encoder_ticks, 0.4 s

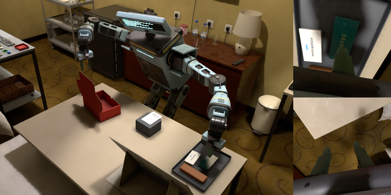R joints 145 62 -112 114 -78 87 -35, 456 -318 182, 1 0 -100, 100 -10 1, 50. L joints 119 84 -103 53 98 -80 -25, 379 760 69, 1 -1 -100, -11 99 -1, 0. Torso joints 397. Base. Camera 1335 1268 1109, -57 -60 -56, -74 67 3
3694,2750,772,3344,1159,3034,1650,50,3403,3000,874,2656,3160,1133,1766,0,397,0,0,2048

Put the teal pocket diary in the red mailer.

3693,2750,772,3344,1159,3034,1650,50,3389,2997,871,2651,3170,1147,1764,37,397,0,0,2048
